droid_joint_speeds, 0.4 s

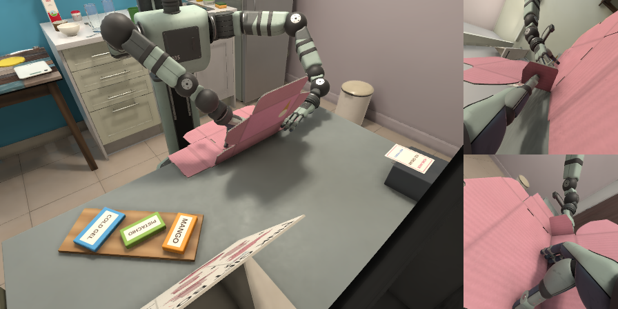R joints 116 9 37 85 0 -23 -81, 533 24 831, 11 2 -99, 9 100 3, 81, tips 12 -12 103, 19 90 104, 3 91 104, -9 89 103. L joints 100 52 38 78 -23 -41 -91, 559 224 815, 19 -45 -87, -34 80 -49, 26, tips 54 -84 62, 20 -118 84, 4 -127 89, -14 -119 86. Torso joints 641. Base. Camera 1153 -326 1379, -68 35 -65, 47 88 -3

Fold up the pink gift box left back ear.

[0.00, 0.00, 0.00, 0.00, 0.00, 0.01, 0.00, 0.09, 0.002, 0.004, 0.001, -0.003, 0.000, 0.000, 0.000, 0.000, 0.000, -0.005, 0.002, -0.003, 0.58, 0.06, -0.39, 0.33, 0.68, 0.38, -0.04, 0.69, -0.017, -0.010, -0.003, 0.005, -0.002, -0.004, 0.000, 0.000, 0.000, 0.000, 0.000, 0.000, 0.002, 0.000, 0.000, 0.000]
